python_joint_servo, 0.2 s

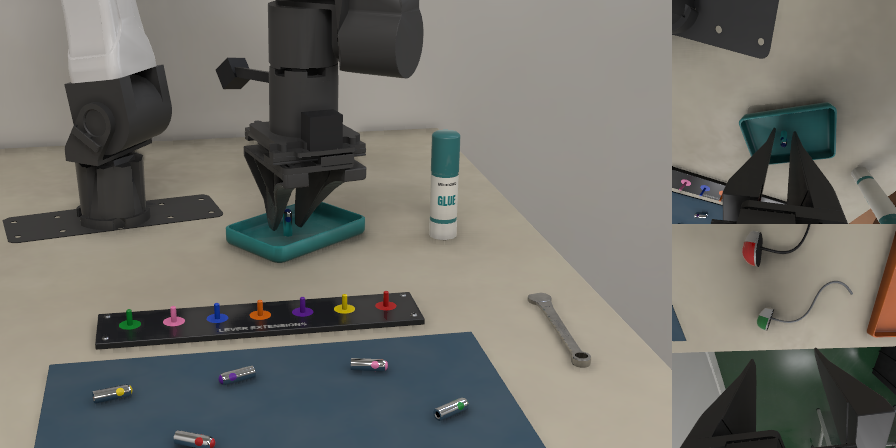R joints 0 24 75 80 88 0, 396 -296 920, 0 3 -100, 1 100 3, 75. L joints -43 -10 137 53 89 -40, 170 436 822, 1 -2 -100, -4 100 -2, 22. Camera 1013 164 1146, -88 33 -35, 36 93 0
right.servo_j([-0.004, 0.422, 1.316, 1.402, 1.539, 0.007])
right.gripper.move(0.075)
left.servo_j([-0.751, -0.173, 2.385, 0.931, 1.548, -0.706])
left.gripper.move(0.022)

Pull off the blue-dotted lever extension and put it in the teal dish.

left.servo_j([-0.752, -0.199, 2.326, 1.026, 1.548, -0.707])
